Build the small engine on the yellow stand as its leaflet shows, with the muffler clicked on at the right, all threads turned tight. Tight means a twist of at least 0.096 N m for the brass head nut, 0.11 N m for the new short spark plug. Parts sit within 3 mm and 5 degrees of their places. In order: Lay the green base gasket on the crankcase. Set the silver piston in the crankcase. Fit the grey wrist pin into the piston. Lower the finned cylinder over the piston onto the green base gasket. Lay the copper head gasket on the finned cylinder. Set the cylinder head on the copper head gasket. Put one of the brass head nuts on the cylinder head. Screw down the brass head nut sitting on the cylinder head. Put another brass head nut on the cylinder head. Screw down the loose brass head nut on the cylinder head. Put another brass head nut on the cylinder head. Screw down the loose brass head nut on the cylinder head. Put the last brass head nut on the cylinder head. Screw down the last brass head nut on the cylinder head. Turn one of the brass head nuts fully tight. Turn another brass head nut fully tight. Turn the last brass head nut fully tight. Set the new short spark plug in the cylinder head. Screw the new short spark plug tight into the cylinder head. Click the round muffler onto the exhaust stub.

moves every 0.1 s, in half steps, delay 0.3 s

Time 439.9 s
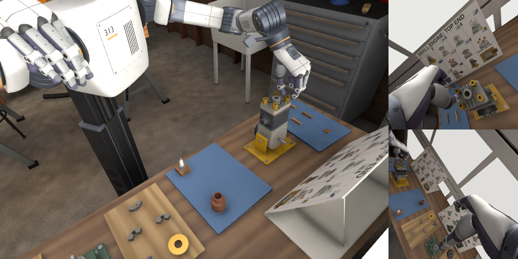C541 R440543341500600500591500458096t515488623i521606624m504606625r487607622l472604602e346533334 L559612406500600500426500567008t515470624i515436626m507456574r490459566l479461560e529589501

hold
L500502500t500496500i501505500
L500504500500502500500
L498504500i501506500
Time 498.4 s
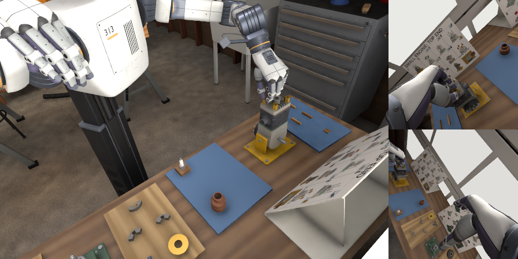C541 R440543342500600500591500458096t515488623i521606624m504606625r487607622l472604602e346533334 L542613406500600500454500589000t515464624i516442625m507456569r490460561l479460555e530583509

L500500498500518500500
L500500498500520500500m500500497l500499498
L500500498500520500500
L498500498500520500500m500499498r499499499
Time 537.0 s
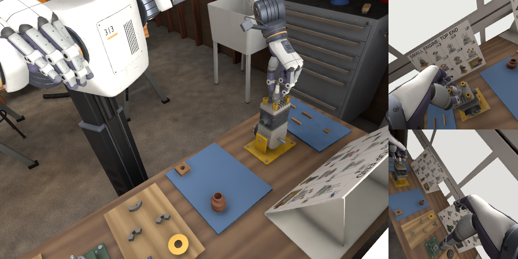C541 R440543342500600500591500458096t515488623i521606624m504606625r487607622l472604602e346533334 L550607406484598486433500574013t516473624i515433625m507458572r490459564l478460558e530543511

L498498498500394498500r500501501l500501501
L496502496500390498500
L494508496502390500500e499496386
L496508498502414500500e493490404
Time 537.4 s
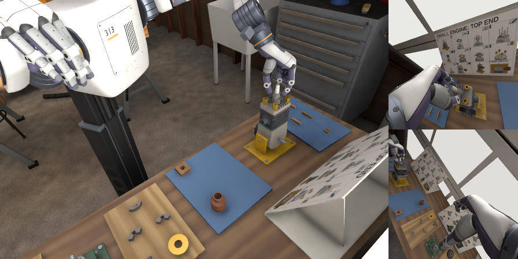C541 R440543342500600500591500458096t515488623i521606624m504606625r487607622l472604602e346533334 L551607406498598479400500510013t516473624i515433625m506457574r490459566l479461559e532544501

L498504500502454500500e493490446
hold
hold
hold
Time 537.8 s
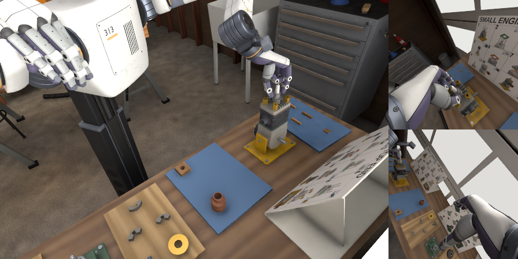C541 R440543341500600500591500458096t515488623i521606624m504606625r487607622l472604602e346533334 L550608406510598481411501455014t516473624i516433625m506457574r490460566l478461559e531543484

hold
hold
L500500496
hold
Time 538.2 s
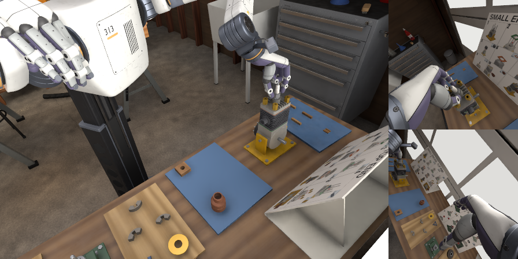C541 R440543342500600500591500458096t515488623i521606624m504606625r487607622l472604602e346533334 L550608406510598482412500453014t516473624i516433625m506457574r490460566l478461559e531543483

hold
hold
hold
L500502500t499495500i499504500
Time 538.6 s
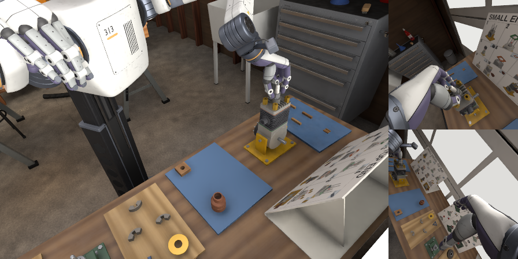C541 R440543341500600500591500458096t515488623i521606624m504606625r487607622l472604602e346533334 L550608406510598482412500453014t516473624i516433625m506457574r490460566l478461559e531543483

L500504500
L500504502500502500500t500495500i500504500
Lt500496500i501505500
L500500500500506500500t500500499i500501500
L500500500500514500500t500495498i501506498m500500499r500500499
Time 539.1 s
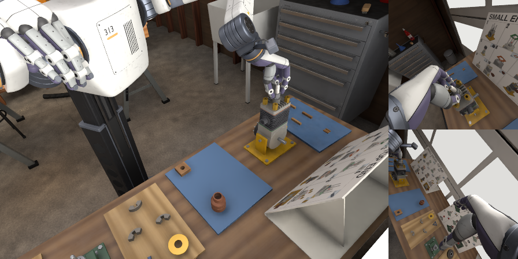C541 R440543341500600500591500458096t515488623i521606624m504606625r487607622l472604602e346533334 L550609406510598482411500454008t515469624i515436625m506457574r490460566l478461559e531543483

L502500500500548500500t501489496i502511496m500500497r500500497l501499498
L504500500500584502500t501486496i502514495l501499497e504498586
L504498502500606500500m500500497r500500497
L504498502498608500500m500500497r500500497l501500498e495506602
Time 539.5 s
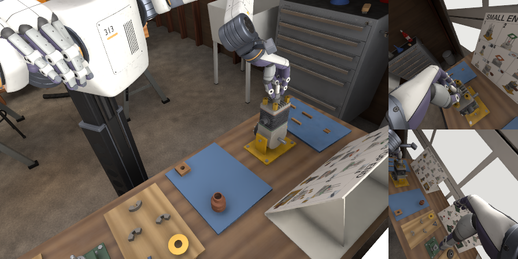C541 R440543341500600500591500458096t515488623i521606624m504606625r487607622l472604602e346533334 L550609406508598481408500461006t515468624i516437625m506456573r490460566l478461559e532544487

L504500500498600500500i502512496m500500497r500500497l501500498
L504500498500594500500m500500497r500500497l500500498e492502558
L504500498500584500500
L504498498498576500500m500500497r500499497l500500498
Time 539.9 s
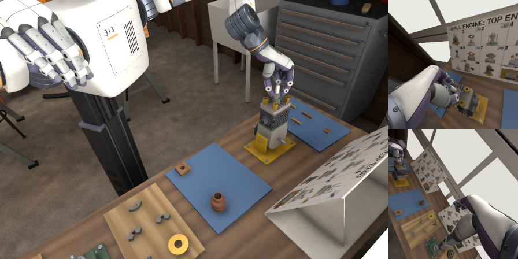C541 R440543342500600500591500458096t515488623i521606624m504606625r487607622l472604602e346533334 L550609406492598481408500539005t516467624i515438625m506456569r490460561l479460555e531545507

L504498498498572502500
L504498496498572500500m500500497r500499498l500499498
L504498496500574500500e510566488
L502500496500578500500m500499498r500499499l500499499
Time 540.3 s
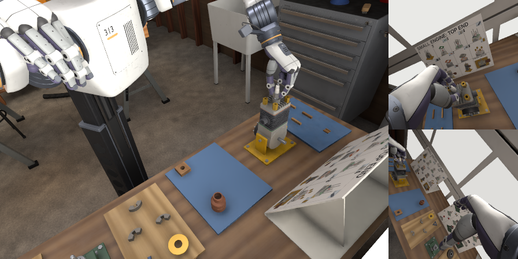C541 R440543342500600500591500458096t515488623i521606624m504606625r487607622l472604602e346533334 L550609406483598489443500582005t516468624i516438625m506456566r490459558l479460553e531548512

L502500496500586502500
L502500494500594500500
L500500494500604500500t499487496r499499499l500499499e509526394
L498500494500608502500
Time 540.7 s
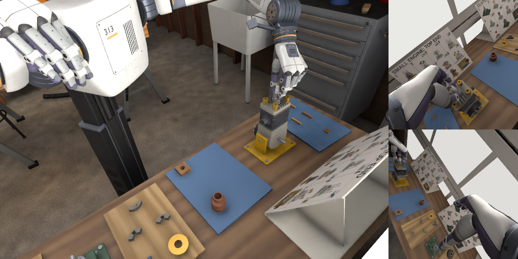C541 R440543342500600500591500458096t515488623i521606624m504606625r487607622l472604602e346533334 L551609406480598499494500600006t517468624i516438625m506455563r490459557l478459552e533560507

L498500494502610502500
L498500494502612500500
L496498496502588500500
L496498496502548502500e480486429
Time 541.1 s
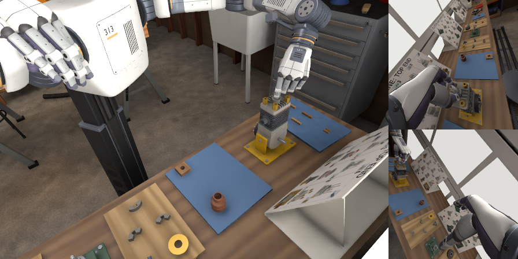C541 R440543342500600500591500458096t515488623i521606624m504606625r487607622l472604602e346533334 L551609406483598511555500584006t517468624i516438625m506455563r490458556l478458551e533564484

L498498498
hold
hold
L500498498502496500500t499494498i501506498
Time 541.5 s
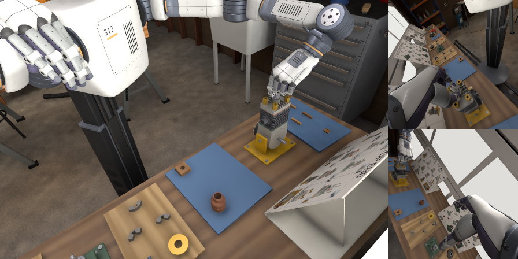C541 R440543341500600500591500458096t515488623i521606624m504606625r487607622l472604602e346533334 L551609405490598518588501547006t517468624i516438625m506455563r490458556l478458551e530562468

L500496498502486500500t501500500i500501500
L502494500502452498500t500502500i500498500
L502492502502416498500t500503500i500497500
L502492506500394500500e522500641
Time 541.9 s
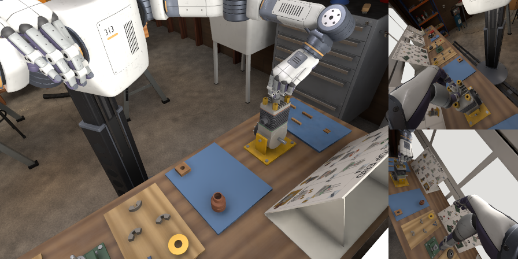C541 R440543341500600500591500458096t515488623i521606624m504606625r487607622l472604602e346533334 L551609405489598517586500551007t517469624i516438625m506455563r490458556l478458551e530563469

L500494508498390502500i500499500e510490638
L498498506500390502500e499480626
L498498504500394500500t500501500m500500501
L498500502500404500500m500501502r500501502l500501501e488448578
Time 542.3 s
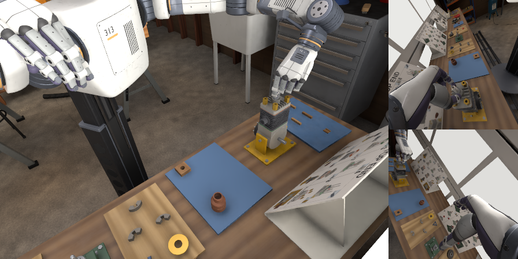C541 R440543342500600500591500458096t515488623i521606624m504606625r487607622l472604602e346533334 L551608405481598508537499593011t517471624i516435625m506455563r490458556l478458551e534562494

L498498502498416500500t499502500i500499500m500501505r500501504l501502503
L498500502498422500500i499498500m500500505l501502506
L498500502498426500500t498501500m500500504r500501506l500500504e490442510
L498500502500428500500l500500502e492456502
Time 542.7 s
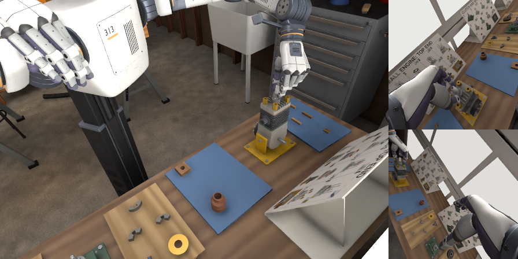C541 R440543341500600500591500458096t515488623i521606624m504606625r487607622l472604602e346533334 L551607406480598495470499595012t517472624i516435625m506456565r490459558l478459552e532553510

L498500500500428500500m500500502r500501505l500500502e498482492
L498502500500422500500m500500502r500500502
L498498500500412500500m500500502r500500502
L498498500500404500500m500500502l501500501
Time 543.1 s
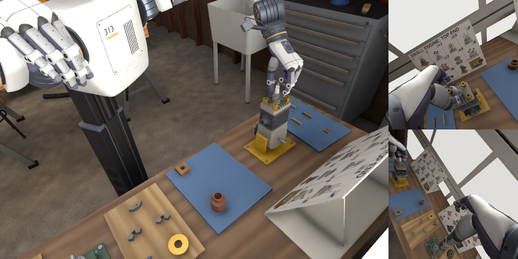C541 R440543342500600500591500458096t515488623i521606624m504606625r487607622l472604602e346533334 L551608406485598486432500573014t515473624i515433625m506456569r490460564l478460556e530545512

L496498498500396500500m500500502e504482412
L496502498500390500500m500500502l501500501
L498506498502388500500m500500502
L496508498502412500500m500500502l500501501e495502404
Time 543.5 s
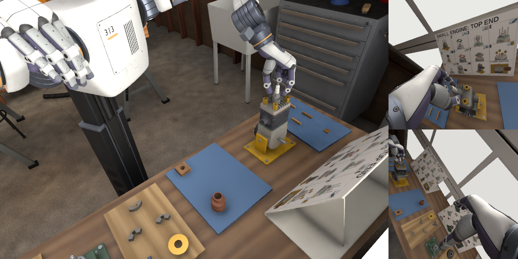C541 R440543342500600500591500458096t515488623i521606624m504606625r487607622l472604602e346533334 L550607406497598479401500510014t515473624i515433625m506457572r490460566l479460558e531543500

L498506500502452500500e495502446
hold
L500502504
hold
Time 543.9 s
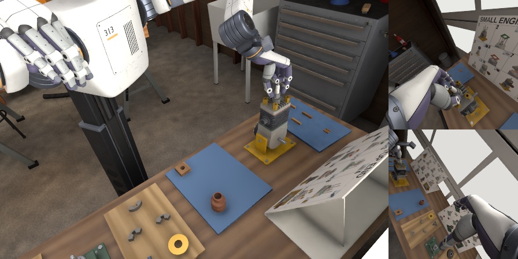C541 R440543341500600500591500458096t515488623i521606624m504606625r487607622l472604602e346533334 L550608405510598481411500455014t515473624i515433625m506457574r490460566l479461559e531542483

hold
L498502498500502500500t500496500i500503500
L500504498
L500502500500504500500t500496500i500503500
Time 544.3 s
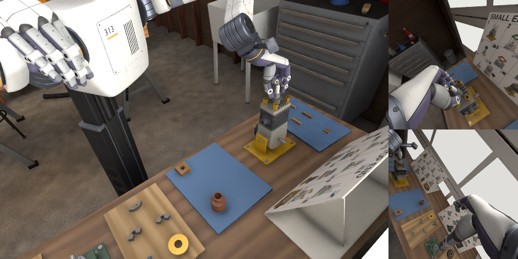C541 R440543342500600500591500458096t515488623i521606624m504606625r487607622l472604602e346533334 L550608406510598482412500452014t515473624i515433625m506457574r490460566l478461560e531543483

Lt500496500i500504500
L500500500500506500500
L502500500500514500500t500501500i500499500
L502500500500548500500t500496499i501504499m500500499r500500499
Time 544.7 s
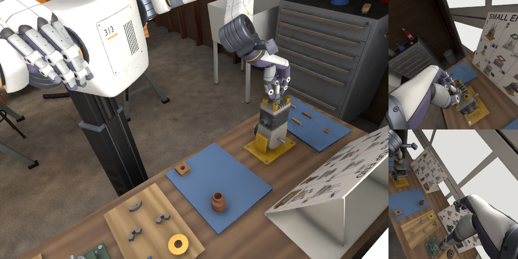C541 R440543342500600500591500458096t515488623i521606624m504606625r487607622l472604602e346533334 L550609406510598481411500454008t515469624i515436625m506457574r490460566l478461560e531543483

L504500502500584502500t501490497i502510497m500500497r500500497l501500498e504496586
L504500502500604502500t501486496i502514496
L504500504500608500500m500500497r500500497l501499497
L504500502498602500500t499487496m500500497r500500497e494510584
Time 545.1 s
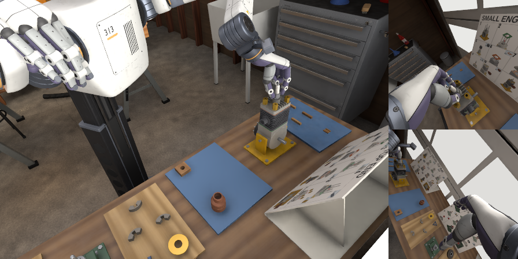C541 R440543341500600500591500458096t515488623i521606624m504606625r487607622l472604602e346533334 L550609405503598480401500485006t516468624i516437625m506457573r490460565l479461559e532543492

L506500502498592500500m500500497r500500497l501500497e490496560
L506500502500584500500m500500497r500500497l500500498
L506500500498578500500m500500497r500500497l500500498
L508500500498572500500
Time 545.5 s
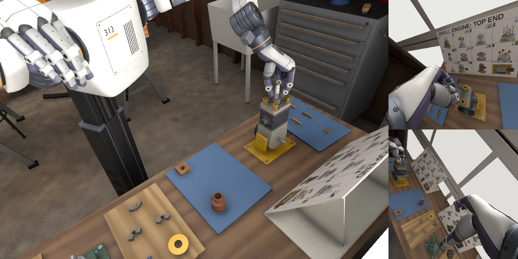C541 R440543342500600500591500458096t515488623i521606624m504606625r487607622l472604602e346533334 L550609405490598482412499547004t517467624i516438625m507456569r490460562l479460556e531544508

L508498498498570500500m500500497r500499497l500499498
L508500498500574500500e510564490
L506500496500576502500
L506500496500584502500t497487496m500499498r500499499l500499499
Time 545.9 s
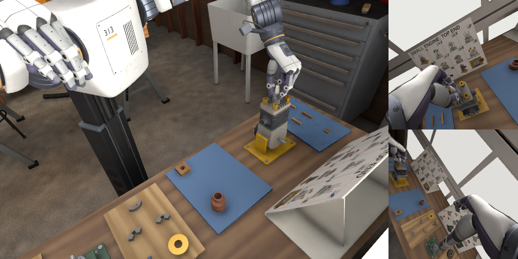C541 R440543342500600500591500458096t515488623i521606624m504606625r487607622l472604602e346533334 L550609406482598491454500589005t518467624i516439625m507456566r490460558l479460553e531549511

L506500494500594502500
L506500494498604502500
L504500492498608502500r499498499e501516376
L504500492500610502500e488504360
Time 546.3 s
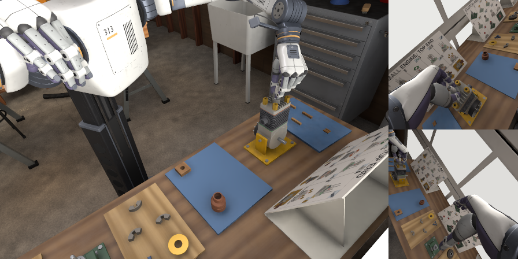C541 R440543342500600500591500458096t515488623i521606624m504606625r487607622l472604602e346533334 L550609406480598502502499600005t518467624i516439625m507456563r490459557l478459552e533561502

L502500492500610500500e478496347
L500500492500588502500e471496375
L500498492502546502500t495488495i502512496e478494429
Le489498472
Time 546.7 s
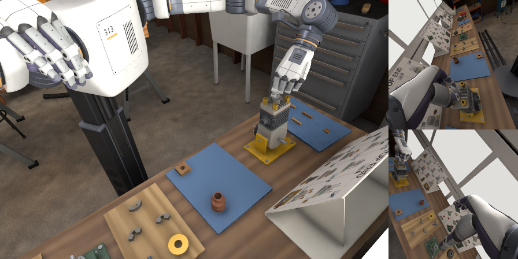C541 R440543342500600500591500458096t515488623i521606624m504606625r487607622l472604602e346533334 L550609406487598516577500564005t518467624i516438625m507455563r490457556l478458551e532563476

hold
hold
hold
L500498492500496500500t498494498i500506498
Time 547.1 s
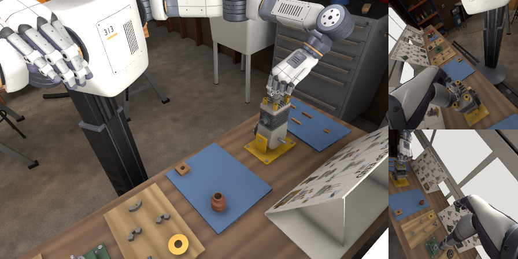C541 R440543342500600500591500458096t515488623i521606624m504606625r487607622l472604602e346533334 L550609406490598519588500547005t517467624i516438625m507455563r490457556l478458551e530563468

L502496492500486500500t501500500i500499500
L504494494500450500500t500502500i500498500e518496563
L504492496500414500500t499503500i500497500
L504492502500394500500
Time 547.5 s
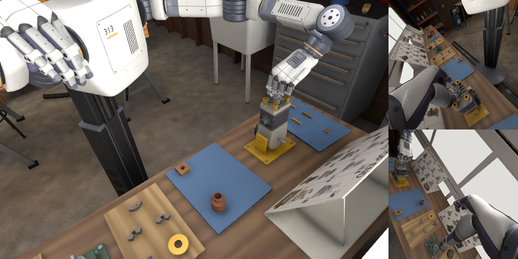C541 R440543342500600500591500458096t515488623i521606624m504606625r487607622l472604602e346533334 L550609406490598519587500549006t517468624i516438625m507455563r490457556l478458551e530563469

L500492506498390500500i500499500e512490638
L498494506498390500500m500500502r500501501l500501501e501478624
L496496504498394502500t499502500i499499500m500501506r500501502l500501504
L496498500498406502500r500502506l500501503e488448576
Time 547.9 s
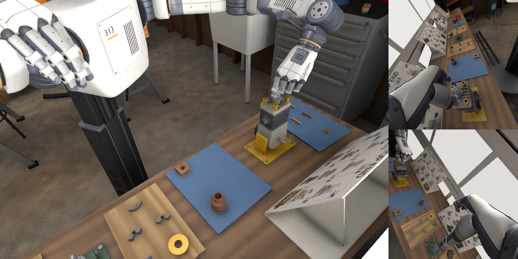C541 R440543341500600500591500458096t515488623i521606624m504606625r487607622l472604602e346533334 L551608405482598511546499589011t517471624i516435625m507455563r490457556l478458551e534562494

L498500500498418500500i499499500m500500506l501500503
L500500502498424500500t499501500i500499500m500500502r500501503l500500503
L498500504498428500500m500500502r500500502l501500502
L498500504500428500500m499500502r500500502l500500502
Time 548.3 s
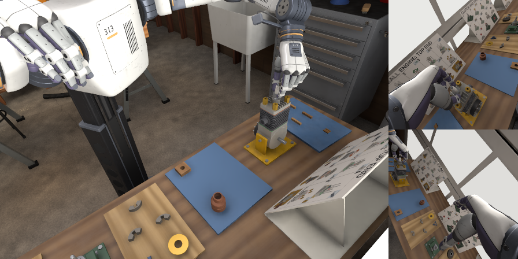C541 R440543341500600500591500458096t515488623i521606624m504606625r487607622l472604602e346533334 L551608406481598495471499596013t516473624i515434625m507456569r490459561l478460555e532553510

L496500502502428500500e500490492
L498500498500418500500m500500502r500500502e508526482
L500500500500404500500i499500500m500500502r500500502l501500501
L500500500498394500500m500500502
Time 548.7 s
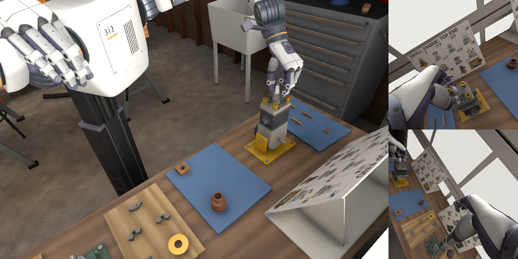C541 R440543342500600500591500458096t515488623i521606624m504606625r487607622l472604602e346533334 L550608406485598486433500574013t516473624i516433625m506456571r490459563l478460557e530545511

L496498498500392500500r500500501l501501501
L494502498500390500500e503490392
L496508498502388500500e495484382
L498508498502418498500e492488410
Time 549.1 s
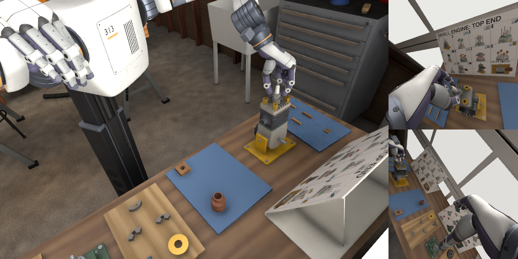C541 R440543342500600500591500458096t515488623i521606624m504606625r487607622l472604602e346533334 L550608406498598479400500507013t515473624i515433625m506457574r490459565l479460559e533548500

hold
L500502502502490500500
L500500504502498502500
L500500502
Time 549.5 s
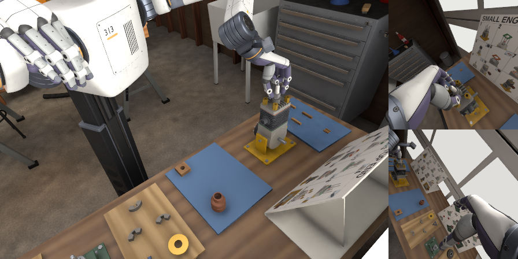C541 R440543341500600500591500458096t515488623i521606624m504606625r487607622l472604602e346533334 L550608405510598481411500454014t515473624i515433625m506457574r490460566l479461559e532546484

Lt499499500i500501500
L500502498t499497500i500504500
L500504500500502500500
Lt500497500i500504500
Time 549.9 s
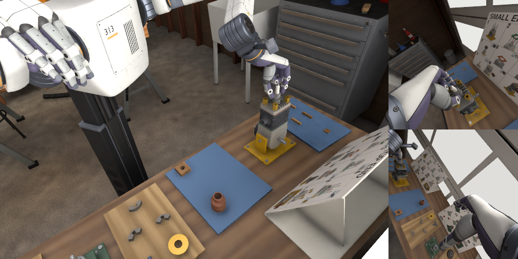C541 R440543342500600500591500458096t515488623i521606624m504606625r487607622l472604602e346533334 L550609406510598482412500453013t515473624i515433625m506457574r490460566l479461559e532546483

L500502502500504500500t500497500
L500500500500506500500t500502500i500501500
L500500500500508500500t501497499i501505498
L502500500500536500500t501492498i501510497m500500497r500500497l500500498
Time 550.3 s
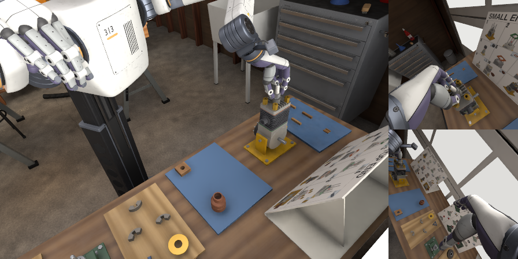C541 R440543341500600500591500458096t515488623i521606624m504606625r487607622l472604602e346533334 L550609406510598482411500454009t515470624i515436625m506457574r490460566l479461559e532546484

L504500500500576502500l501500497e504496578
L504500502500602502500t500496499i500504499m500500497r500500497
L504498504498608500500t500496499i501504499m500500497r500500497l501499498e497508606
L504500502498604500500t499494499i501506499m500500497l500500498
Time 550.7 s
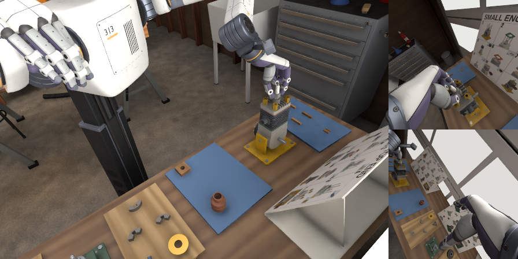C541 R440543341500600500591500458096t515488623i521606624m504606625r487607622l472604602e346533334 L550609405506598481404500470007t515469624i515438625m506457572r490460564l479461558e532546491

L504500498498596500500t499493498i501508498m500500497r500500497l500500498e490498566
L502500496498588500500t499492498i501509497m500500497l500500498
L502498496498580500500t500490497i502510497m500500497r500499497l500499498
L502500498498574500500m500500497l500499498
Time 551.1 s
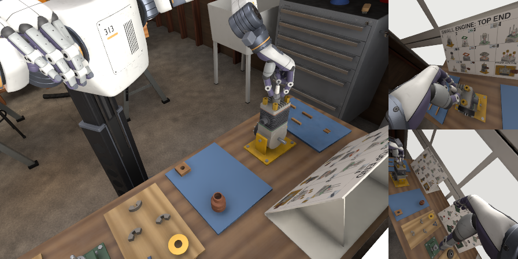C541 R440543342500600500591500458096t515488623i521606624m504606625r487607622l472604602e346533334 L551609406489598483413499549006t516468624i516439625m506456568r490460560l479460555e531547509

L502500498498574500500t501494498i501506498m500500497r500499498l500499498e504526500
L502500496500574500500t500498499i500503499m500499498r500499499
L502498496500574500500m500499500r500498499
L500500496500576500500t499497499r500499500l501500501e509540462
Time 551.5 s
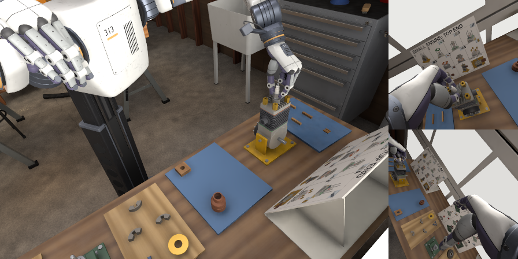C541 R440543342500600500591500458096t515488623i521606624m504606625r487607622l472604602e346533334 L551609406482598489445500584006t515468623i516439625m506456565r490459558l478459552e531550512

L500500496500588500500t499496499m500500501
L500500496500600500500t499495499m500500501
L498500494498606500500t499494499i501506499
L498500494498610500500t499493498i501508498m500500499l500500499e493510372
